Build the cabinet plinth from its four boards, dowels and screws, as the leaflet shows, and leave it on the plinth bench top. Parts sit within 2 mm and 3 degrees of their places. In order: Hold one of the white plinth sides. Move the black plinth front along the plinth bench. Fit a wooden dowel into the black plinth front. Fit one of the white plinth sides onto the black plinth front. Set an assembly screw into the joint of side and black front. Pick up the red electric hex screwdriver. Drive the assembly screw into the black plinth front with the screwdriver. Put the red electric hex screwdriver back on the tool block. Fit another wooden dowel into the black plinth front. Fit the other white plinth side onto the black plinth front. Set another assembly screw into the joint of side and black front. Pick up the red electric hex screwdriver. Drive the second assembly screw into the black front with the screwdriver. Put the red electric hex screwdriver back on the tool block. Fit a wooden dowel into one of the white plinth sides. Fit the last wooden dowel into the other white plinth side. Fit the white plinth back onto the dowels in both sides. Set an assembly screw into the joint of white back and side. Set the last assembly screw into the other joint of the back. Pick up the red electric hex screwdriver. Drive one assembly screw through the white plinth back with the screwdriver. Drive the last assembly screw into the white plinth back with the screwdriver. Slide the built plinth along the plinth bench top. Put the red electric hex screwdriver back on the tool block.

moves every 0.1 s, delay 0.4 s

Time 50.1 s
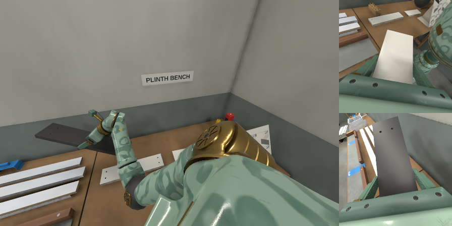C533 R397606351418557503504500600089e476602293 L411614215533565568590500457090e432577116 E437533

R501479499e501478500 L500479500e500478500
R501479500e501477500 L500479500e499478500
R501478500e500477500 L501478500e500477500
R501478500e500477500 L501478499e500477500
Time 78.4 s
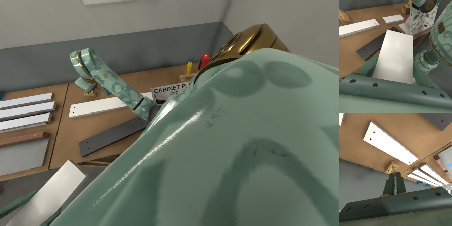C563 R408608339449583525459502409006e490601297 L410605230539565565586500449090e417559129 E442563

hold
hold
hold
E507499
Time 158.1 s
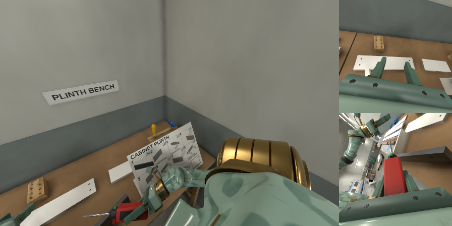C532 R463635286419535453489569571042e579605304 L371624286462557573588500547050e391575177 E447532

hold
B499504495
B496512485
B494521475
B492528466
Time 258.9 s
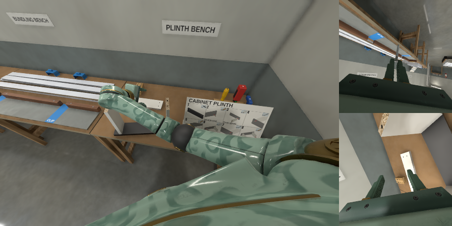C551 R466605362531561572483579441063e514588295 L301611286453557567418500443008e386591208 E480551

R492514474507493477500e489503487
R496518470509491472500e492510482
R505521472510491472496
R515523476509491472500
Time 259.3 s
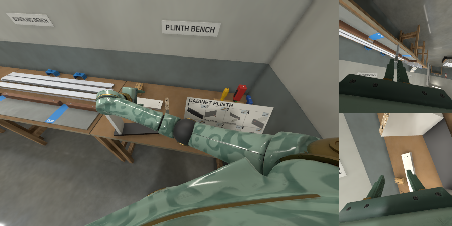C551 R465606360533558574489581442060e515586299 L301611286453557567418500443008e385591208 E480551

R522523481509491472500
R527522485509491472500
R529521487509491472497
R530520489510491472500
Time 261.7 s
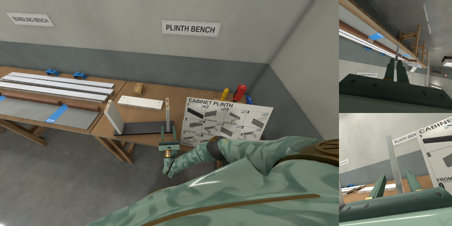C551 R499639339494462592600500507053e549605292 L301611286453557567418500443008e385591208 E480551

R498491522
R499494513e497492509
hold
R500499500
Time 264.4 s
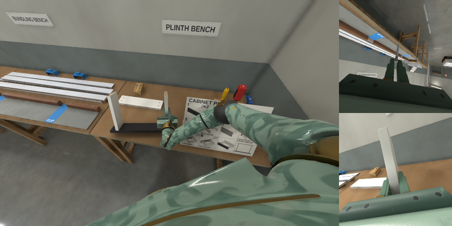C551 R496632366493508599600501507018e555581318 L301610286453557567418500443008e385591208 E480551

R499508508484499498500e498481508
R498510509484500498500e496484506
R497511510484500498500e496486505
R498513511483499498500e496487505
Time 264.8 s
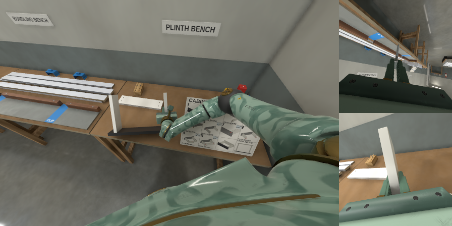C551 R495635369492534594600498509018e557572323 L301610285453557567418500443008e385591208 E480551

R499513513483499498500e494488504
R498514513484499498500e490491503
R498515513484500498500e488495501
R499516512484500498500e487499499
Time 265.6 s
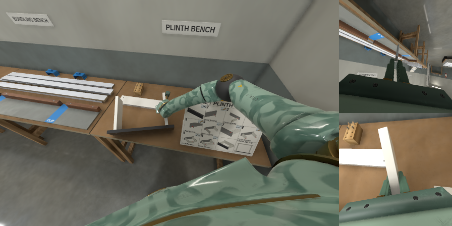C551 R494649380496579561599497511018e550562327 L301610286453557567418500443008e385591208 E480551

R500509504492500499500e486511492
R500506503494501499500e487509493
R500503501497501500500e493505496
R500500500e498501499
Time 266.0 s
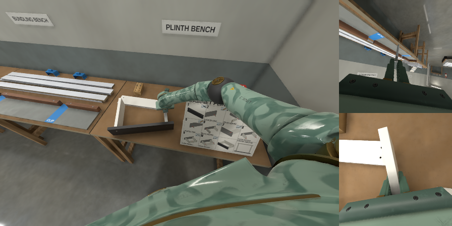C551 R493656384497589545599498511018e543566325 L301610285453557567418500443008e385591208 E480551

Re500499500
hold
R500498500500502501500
hold
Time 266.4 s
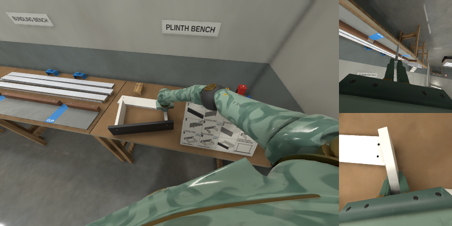C551 R493658385498593537599498511018e539568323 L301610286453557567418500443008e385591208 E480551

R501499500
R501501499
R501502499
hold
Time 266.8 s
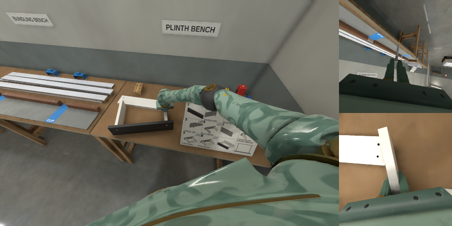C551 R493659385497593537599499510017e539569323 L301611286453557567418500443008e385591208 E480551

hold
L516502503499504505500
L532505507499509511500
L543507510499513515500
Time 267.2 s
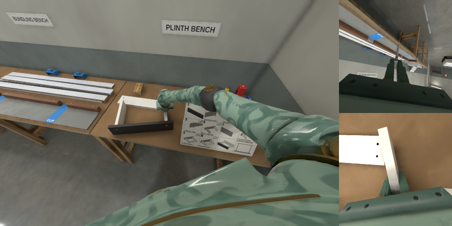C551 R493659385497593537599499510018e539569322 L301611286453557567418500443008e385591208 E480551

L549508512499515516500
L551509513498515517500e527518483
L552510513498515517500e527515485
L552509513498516517500e524511484
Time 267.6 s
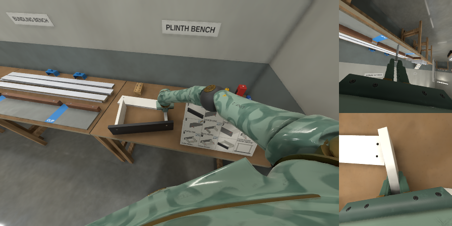C551 R493659385497593537600499510018e539569323 L310612288454553571413490451008e389595205 E480551

L552509513498516518500
L552510513499515517500
L552510513499515517500
L552509513498515517500
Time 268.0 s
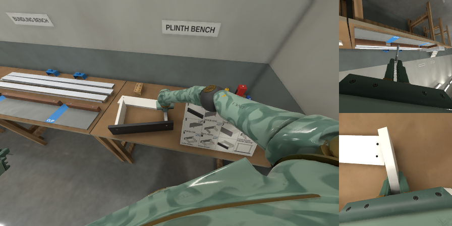C551 R493660385497593537600499510018e539569322 L335617294460544580411463476008e403604195 E480551

L552510513498516517500e510502489
L553510512498516517500
L553510512498515517500
L552510512498515517500
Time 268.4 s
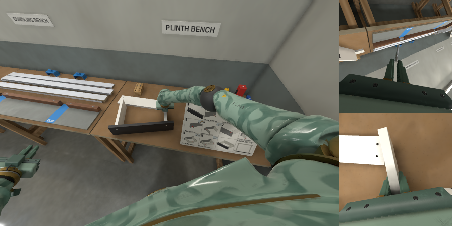C551 R493659385497593537600499510018e539569322 L358622300469537588421439497008e411606189 E480551

L552511512498516517500
L553511512498516517500
L553511512498515517500
L553511512498515517500e507505507
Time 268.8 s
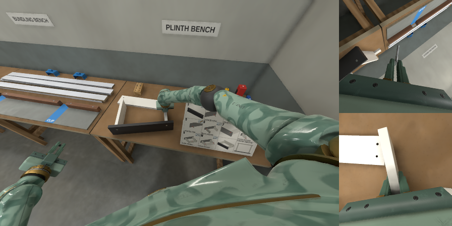C551 R493659385497593537600499510018e539569323 L378626305479533592438423514008e414606187 E480551

L552511512498515517500e506505509
L552511512498516517500e505505511
L552511511498516517500e505505512
L553512511498515517500e506506514
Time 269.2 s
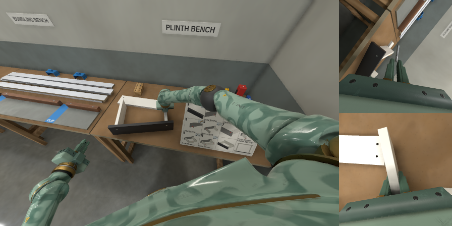C551 R493659385497593537600499510018e539569323 L401631310493533594465411528008e416607187 E480551

L553512511498515517500e507507517
L552512511498515517500
L552512511498515517500
L552511511498515517500
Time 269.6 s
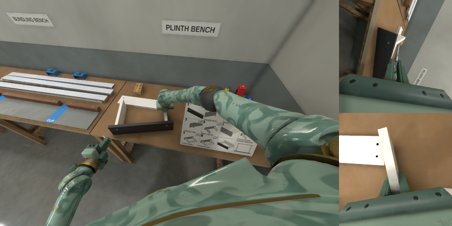C551 R493659385497593537600499510018e539569323 L427638316508536593501407536008e421611193 E480551

L552512510497516517500
L552512510497516517500e513505526
L552512510498515517500e517504527
L552512510498515517500e517503529
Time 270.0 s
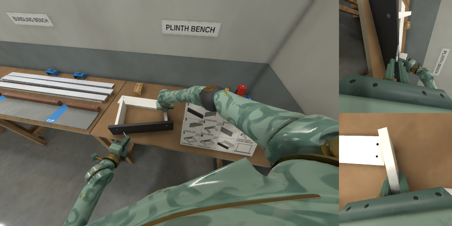C551 R493659385497593538600499510018e539569323 L447642320517541589529411535008e424613200 E480551

L551513510498515517500
L551513510498515517500
L550512509498515517500
L545510508498514515500
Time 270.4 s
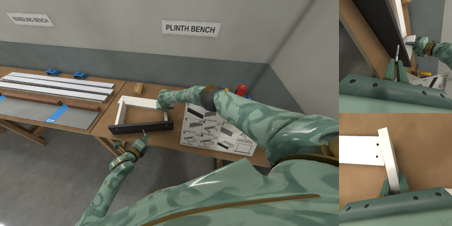C551 R493659385497592538600499510018e539569323 L473649325527552581562426526008e432616214 E480551

L536508506498511512500
L520505503499506507500
hold
hold
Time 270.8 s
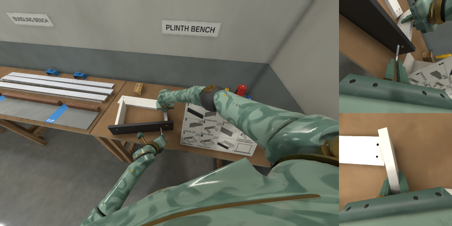C551 R493659385497592538600499510018e539569323 L494655330530561573583445512008e440615228 E480551

L500499500
Le503500498
hold
hold
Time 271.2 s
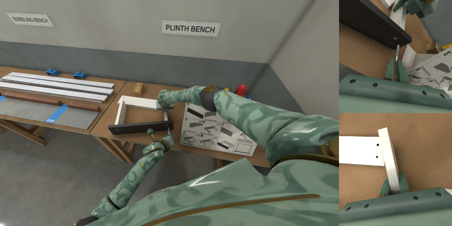C551 R493659386497592538600499510018e539569323 L499656331530564571587451508008e443614232 E480551

hold
L497502503499500500500
L494504507498500500500
L493505509
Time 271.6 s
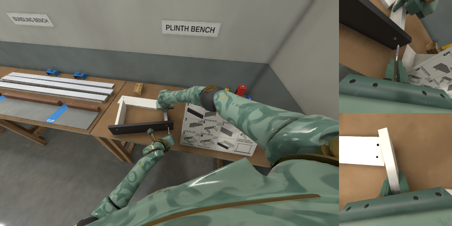C551 R493659386497592539600499510018e539569323 L499656331530563571587451508008e443614232 E480551

L494504509499500499500
hold
L499500501
hold
hold
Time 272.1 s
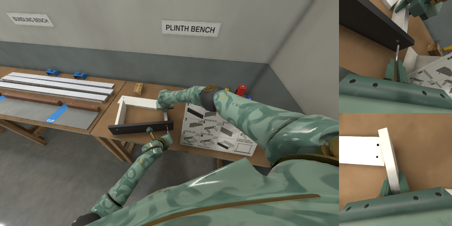C551 R493659386497592539600499510018e539569323 L497658334530565570586450509008e442613236 E480551

hold
hold
L500500500
L500501500
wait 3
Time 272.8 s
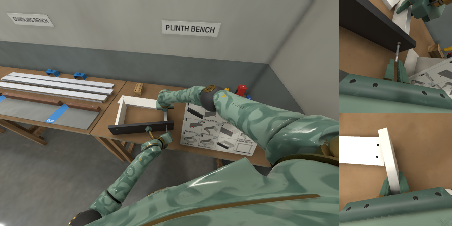C551 R493659386497592539600499510018e539569323 L496658334530565570586450509008e441613236 E480551

R500500499 L500498500
hold
L500499500
hold
hold
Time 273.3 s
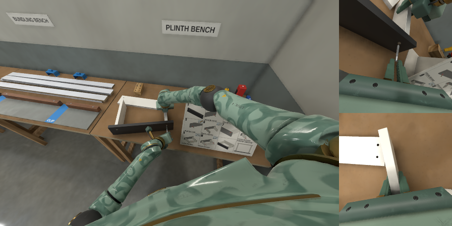C551 R493659386497592539600499510018e539569322 L496658334530565570586450509008e441613236 E480551

L500499503
L500499505
L500500506
L499500506
L499499507
L499500506
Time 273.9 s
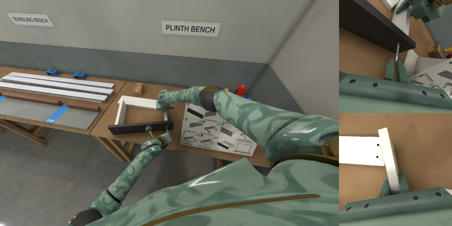C551 R493659386497592539600499510018e539569322 L496658336530565570586450509008e442612237 E480551

L500500503
hold
hold
L500500503
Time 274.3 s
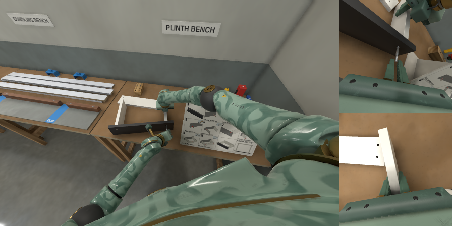C551 R493659386497592539599499510018e539569322 L496658338530565570586450509008e442612240 E480551

L500500505
L500499506
L500499505
hold
L499500502
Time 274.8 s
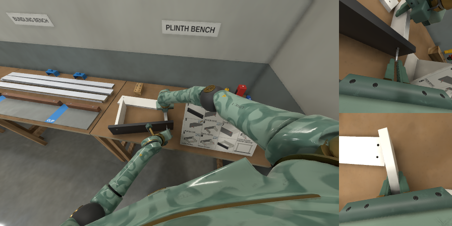C551 R493659386497592539600499510018e539569322 L496658339530565570586450509008e442611241 E480551

hold
L499500501500500501500
hold
hold
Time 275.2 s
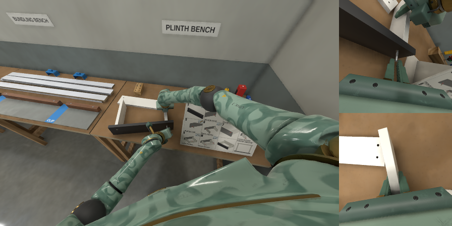C551 R493659386497592539599499510018e539569322 L496658341530565570586450509008e442611242 E480551

hold
hold
hold
L499499501500500500513
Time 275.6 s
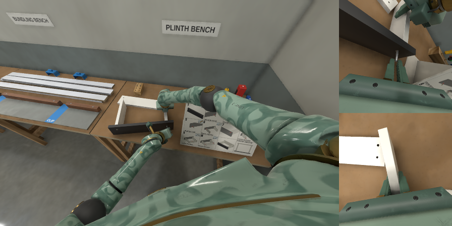C551 R493660386497592539599499510018e539569322 L496658341530565569586451509008e442610243 E480551

hold
L500500500
hold
L500500497
L500500492
R500501499499500500532 L500498487
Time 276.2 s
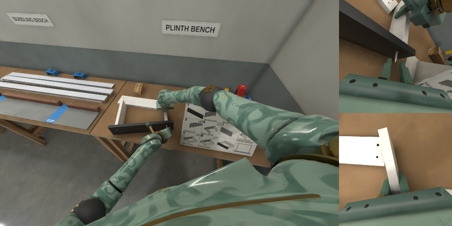C551 R493660386497592539599499510018e538569322 L495658341530565569586451509021e442610243 E480551

L500495484e500507483
R500495497 L498493483
R501483493 L496492482
R502475490 L497492486
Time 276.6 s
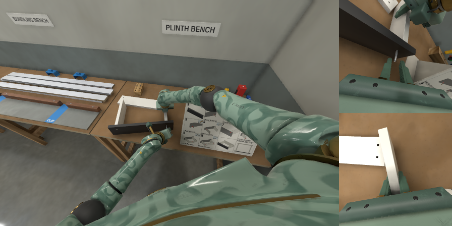C551 R493660386497592539600499510018e539569322 L495658340530565569587451509021e442611241 E480551

R502473488e519474512
R502473489e516475510
R501474490e515477507 L500500500
R501480491
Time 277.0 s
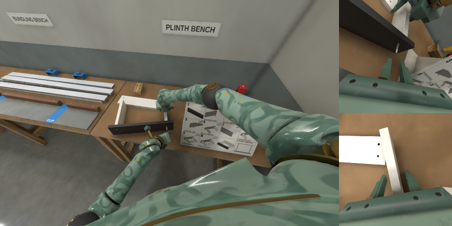C551 R493657384497592538600499510050e542566324 L495655332530565569587451509021e440613234 E480551

R501489495
hold
hold
hold
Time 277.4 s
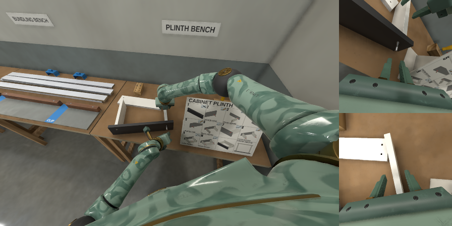C551 R494645379497592538600499510050e549556329 L495654331530565569586451509021e440614232 E480551

Re503506499
R499500500e508515496
Re510522494
R501500500e510523494
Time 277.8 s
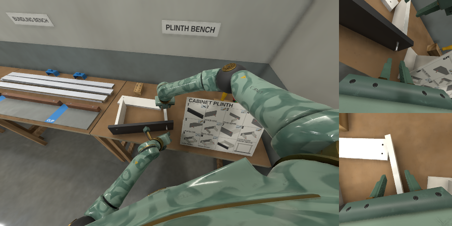C551 R494643378497593538600499510050e550554329 L495654331530565569587451509021e439614232 E480551

Re509522493
Re506523491
Re505523490
Re503524489
